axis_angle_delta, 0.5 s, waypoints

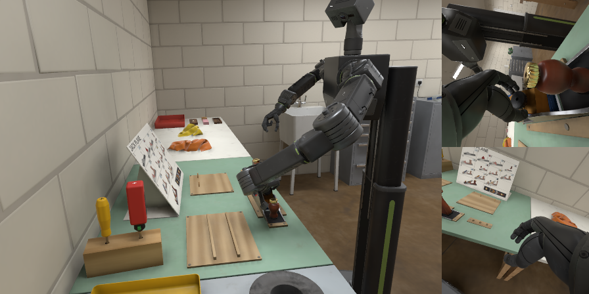R 348 -282 1027, -3 38 -93, 100 9 0, 32, tips 12 17 104, 20 62 105, 5 62 106, -8 34 56, -18 34 49. L 373 245 918, 18 -69 -70, 78 54 -32, 42, tips 13 -12 104, 20 -66 106, 5 -66 105, -9 -34 56, -18 -33 50. Base. Camera 381 1232 1357, 15 -95 -27, -99 -14 -3

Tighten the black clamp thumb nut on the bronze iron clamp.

right position: 0.0 0.0 0.0; rotation: -0.98 -0.18 -0.06 0.5; gripper: 3.3; thumb: -0.1 0.0 0.0; index: 0.0 0.0 0.0; middle: 0.0 0.0 0.0; ring: 0.0 0.0 0.0; little: 0.0 0.1 -0.1
left position: 0.0 0.0 0.0; rotation: -0.09 -0.02 -1.00 0.4; gripper: 3.1; thumb: 0.0 -0.5 0.0; index: 0.0 0.7 0.0; middle: 0.0 0.6 0.0; little: 0.0 0.0 0.0
base: 0.0 -0.1 0.0
